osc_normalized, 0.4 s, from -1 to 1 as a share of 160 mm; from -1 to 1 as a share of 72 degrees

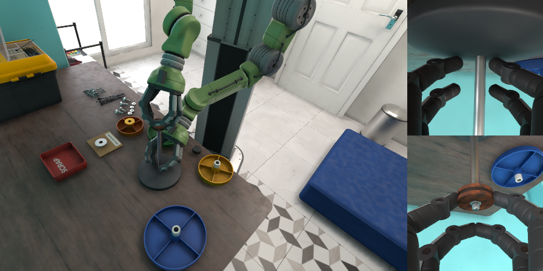R 561 -21 235, 59 5 -81, -8 100 0, 29, tips 18 -22 145, 18 23 146, -18 5 138, -18 -4 138. L 553 -27 46, 84 -9 -54, 10 99 -1, 27, tips 18 22 145, 18 -21 144, -18 -25 146, -18 25 146. Base. Camera 932 227 632, -69 -21 -69, -40 91 12

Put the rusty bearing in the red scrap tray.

[0.004, -0.016, 0.002, -0.001, -0.001, -0.198, 0.77, 0.000, 0.000, 0.000, 0.000, 0.000, 0.000, 0.000, 0.000, 0.000, 0.000, 0.000, 0.000, 0.000, 0.002, 0.000, 0.000, 0.000, 0.000, 0.45, 0.000, 0.000, 0.000, 0.000, 0.000, 0.000, 0.000, 0.000, 0.000, 0.000, 0.000, 0.000, 0.000, 0.000, 0.000]
